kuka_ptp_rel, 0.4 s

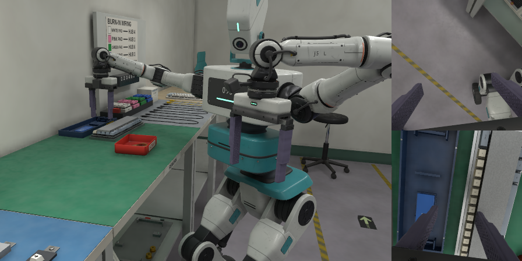R joints 99 94 -80 92 -90 109 -37, 332 -581 74, 0 -1 -100, -59 81 -1, 70. L joints -19 121 33 115 121 -87 38, 367 328 123, 0 0 -100, 0 -100 0, 128. Torso joints 205. Base. Camera 966 826 403, -62 -74 -25, -77 63 3

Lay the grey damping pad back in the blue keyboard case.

R: PTP_REL {A1 6.36, A2 8.43, A3 -3.99, A4 13.78, A5 2.70, A6 2.08, A7 5.74}
